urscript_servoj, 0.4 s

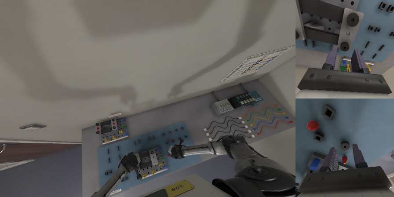R joints 6 41 -86 96 10 -55 -53, 114 -209 56, 0 0 -100, -72 -70 0, 40. L joints -9 27 -57 115 7 -87 63, 165 103 177, 0 0 -100, -4 100 0, 39. Torso joints 744. Base. Camera 218 -19 1011, 41 -13 -90, -30 -95 0
servoj([0.0981, 0.7137, -1.5054, 1.6670, 0.1751, -0.9634, -0.9200]) # right
rq_move(145) # right
servoj([-0.1555, 0.4777, -0.9951, 2.0032, 0.1231, -1.5140, 1.0957]) # left
rq_move(150) # left
set_torso([0.744])
set_base([0.000, 0.000, 0.0000])

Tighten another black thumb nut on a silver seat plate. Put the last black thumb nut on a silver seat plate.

servoj([-0.2063, 0.4477, -0.9312, 2.0035, 0.0965, -1.5192, 1.2227]) # left
set_base([0.000, 0.000, -0.0001])
